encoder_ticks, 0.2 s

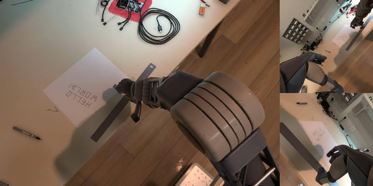R joints -2 40 -13 119 134 22 -142, 708 -178 63, 0 0 -100, 99 10 0, 24, tips 13 14 91, 14 65 92, 5 37 62, -8 34 56. L joints 2 -16 3 147 0 13 1, 510 116 268, 0 0 -100, -100 0 0, 81, tips 13 10 103, 18 -89 104, 3 -89 105, -11 -90 102. Torso joints 479. Camera 484 1 855, 23 -26 -94, -74 -67 0
2030,2502,1896,3403,3567,2295,429,24,13,14,91,14,65,92,5,37,62,-8,34,56,2072,1865,2087,3715,2052,2191,2061,81,13,10,103,18,-89,104,3,-89,105,-11,-90,102,479

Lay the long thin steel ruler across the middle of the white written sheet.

2019,2526,1895,3382,3590,2297,420,25,13,13,91,14,65,92,5,37,62,-8,34,56,2072,1865,2086,3715,2052,2191,2060,81,13,10,103,18,-89,104,3,-89,105,-11,-90,102,479
